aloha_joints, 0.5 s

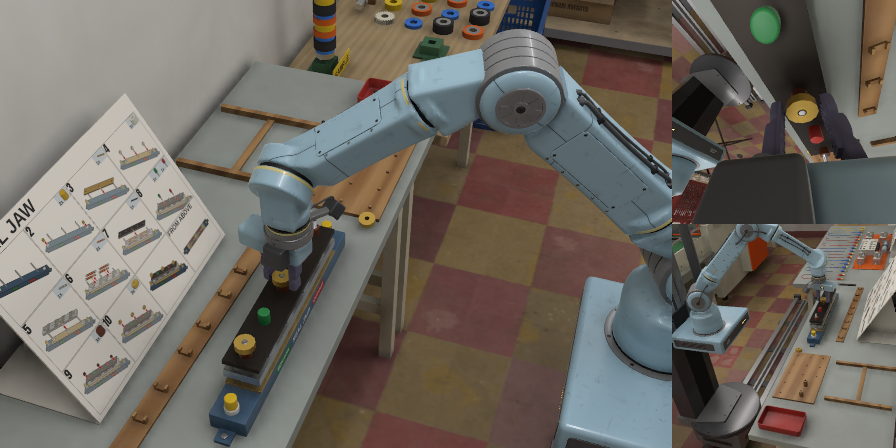R joints -22 39 -8 88 -11 62 -82, 600 168 111, 0 0 -100, 98 -21 0, 34. Torso joints 505. Base. Camera 238 988 1003, 25 -71 -66, -94 -33 0
[-0.390, 0.683, -0.137, 1.540, -0.188, 1.088, -1.437, 0.47, 0.505, 0.000, 0.000, 0.000]

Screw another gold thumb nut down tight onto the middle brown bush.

[-0.186, 0.684, 0.132, 1.538, -0.398, 1.087, -2.385, 0.47, 0.506, 0.000, 0.000, 0.000]
